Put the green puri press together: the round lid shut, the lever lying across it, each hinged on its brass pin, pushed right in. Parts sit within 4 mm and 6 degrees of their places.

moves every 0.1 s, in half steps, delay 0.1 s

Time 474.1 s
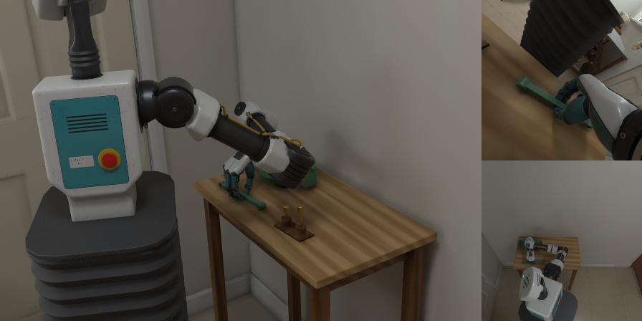C523 R491702651500600500420500440014t515531624i524561625m506560626r490540566l478539559e524655592

Rt500501500i500499500m500499499
Rt501507498i499497499m500496498r500500499
Rt501514495i499494497m499493496r500500497l500500497
Rt502519493i498491496m499490495l501500497
Rr500500497
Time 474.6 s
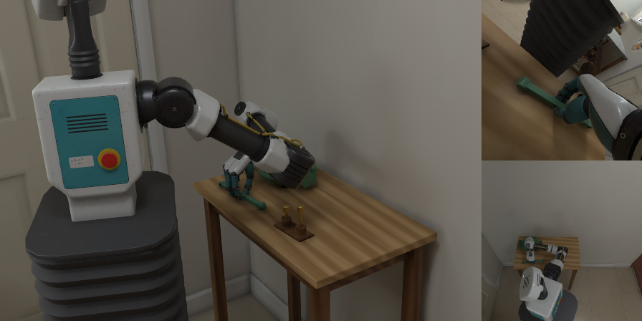C523 R491702651500600500420500440010t515533624i524558625m507558626r490540565l478539559e524655592

Ri498491497m499490495r500500497l501501498
Ri499491497l501501498
Rr500500497l500500498
Rt502518494m500490496r500500497l500500498
hold
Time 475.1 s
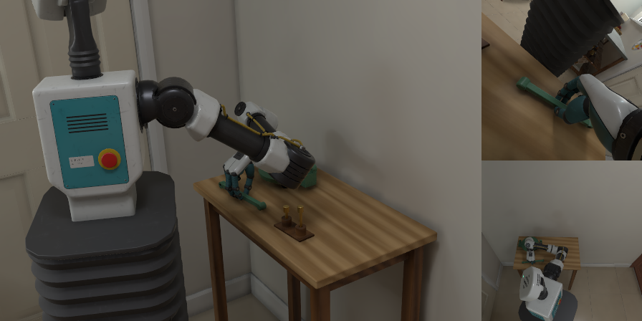C523 R492702651500600500420500440009t515534624i524558625m505558625r490540560l479540554e524655592

Rr500501498l500501498
R498496501
hold
R498496501r499501499l500501498
R498496501
hold
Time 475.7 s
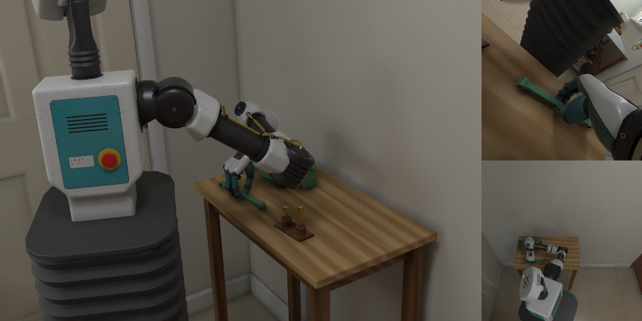C523 R492702652500600500420500440009t515534624i524558625m506558626r490541557l478541552e524655592

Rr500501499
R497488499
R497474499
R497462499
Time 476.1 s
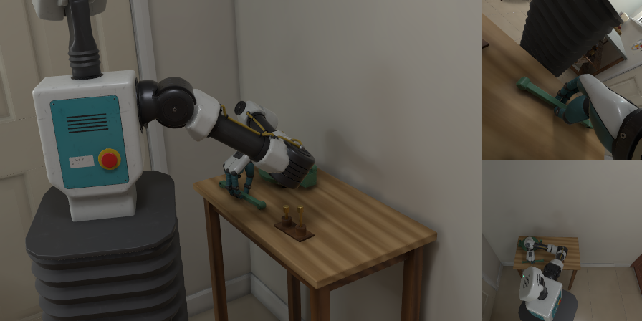C523 R491701652500600500420500440009t515533624i524558625m506558626r490542556l478542551e524655593

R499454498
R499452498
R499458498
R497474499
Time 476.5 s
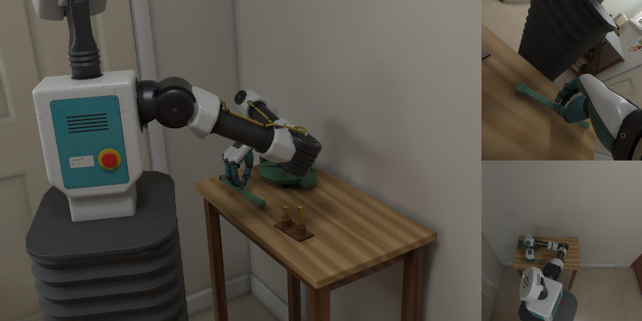C523 R492693652501600500420500440000t516544621i523553623m506551623r490542556l478542551e528647594

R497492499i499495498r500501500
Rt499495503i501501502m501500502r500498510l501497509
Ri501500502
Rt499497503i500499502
